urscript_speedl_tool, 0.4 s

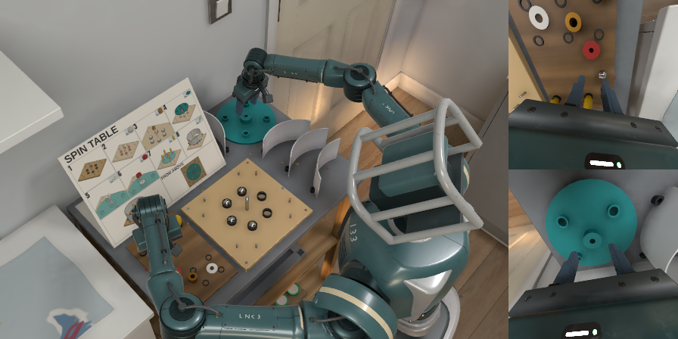R -1 1206 1171, -13 98 12, -68 0 -73, 56. L -215 1221 652, 0 100 0, -89 0 -45, 31. Base. Camera 1282, 2 80 60, 100 -2 0

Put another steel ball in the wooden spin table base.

speedl(in_tool([0.000, 0.000, 0.000, 0.00, 0.00, 0.00]), a=5) # right
rq_move(124) # right
speedl(in_tool([0.015, 0.034, 0.025, 0.00, 0.00, 0.00]), a=5) # left
rq_move(184) # left
set_base([0.000, 0.000, 0.000])
